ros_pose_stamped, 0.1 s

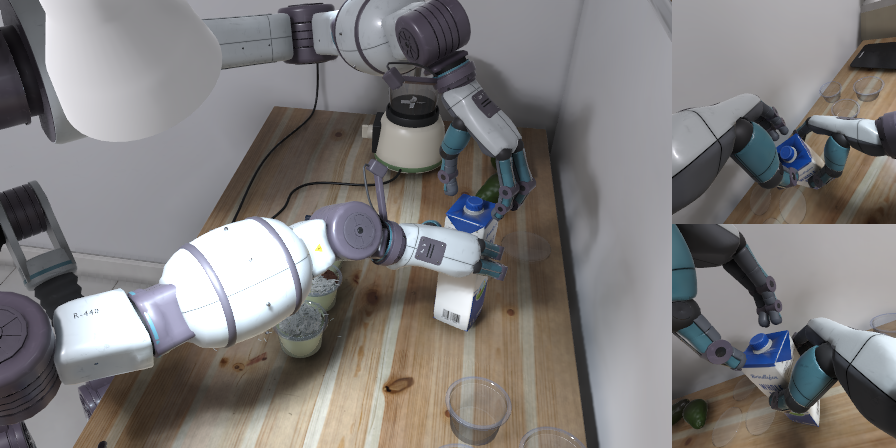R 545 639 150, -33 74 -58, 91 41 0, 61, tips 22 16 153, 29 97 155, 6 98 154. L 541 644 250, -1 -1 -100, -95 -31 1, 64, tips 22 -16 153, 33 -102 155, 9 -100 154. Camera 1114 1 815, -67 45 -60, 56 83 0
right_pose: {position: {x: 0.5446, y: 0.6387, z: 0.1501}, orientation: {x: -0.484, y: -0.746, z: -0.249, w: 0.383}}
right_gripper: {position: 0.0614}
right_thumb: {thumb_x: 0.0219, thumb_y: 0.0158, thumb_z: 0.1532}
right_index: {index_x: 0.0294, index_y: 0.0973, index_z: 0.1546}
right_middle: {middle_x: 0.0064, middle_y: 0.0979, middle_z: 0.1544}
left_pose: {position: {x: 0.5411, y: 0.6444, z: 0.2497}, orientation: {x: 0.810, y: -0.587, z: -0.001, w: 0.007}}
left_gripper: {position: 0.0643}
left_thumb: {thumb_x: 0.0215, thumb_y: -0.0162, thumb_z: 0.1530}
left_index: {index_x: 0.0333, index_y: -0.1016, index_z: 0.1546}
left_middle: {middle_x: 0.0088, middle_y: -0.1004, middle_z: 0.1544}

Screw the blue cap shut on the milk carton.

right_pose: {position: {x: 0.5443, y: 0.6394, z: 0.1501}, orientation: {x: -0.485, y: -0.746, z: -0.249, w: 0.384}}
right_gripper: {position: 0.0463}
right_thumb: {thumb_x: 0.0243, thumb_y: 0.0309, thumb_z: 0.1521}
right_index: {index_x: 0.0298, index_y: 0.0878, index_z: 0.1535}
right_middle: {middle_x: 0.0058, middle_y: 0.0924, middle_z: 0.1535}
left_pose: {position: {x: 0.5416, y: 0.6442, z: 0.2497}, orientation: {x: 0.914, y: -0.406, z: -0.004, w: 0.003}}
left_gripper: {position: 0.0466}
left_thumb: {thumb_x: 0.0215, thumb_y: -0.0253, thumb_z: 0.1530}
left_index: {index_x: 0.0333, index_y: -0.0906, index_z: 0.1547}
left_middle: {middle_x: 0.0088, middle_y: -0.0904, middle_z: 0.1544}
